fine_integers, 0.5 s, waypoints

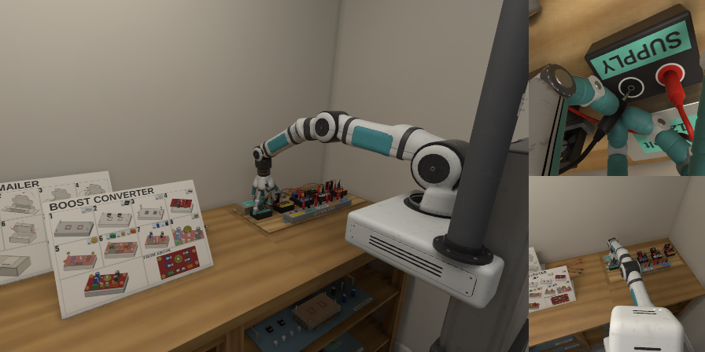R 799 -48 63, 4 -13 -99, 98 18 2, 9, tips 0 -12 133, 106 -34 136, 8 10 132, -7 11 134, -103 -33 138. Base. Camera -198 746 570, 76 -59 -28, -61 -79 4
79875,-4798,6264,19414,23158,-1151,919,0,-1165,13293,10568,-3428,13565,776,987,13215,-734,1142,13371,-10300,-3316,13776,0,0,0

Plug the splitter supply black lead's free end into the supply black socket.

79879,-4344,5540,19402,23156,-1213,0,0,-941,13180,10673,-3496,13422,711,895,13158,-605,891,13109,-10643,-3418,13484,-3,-16,1
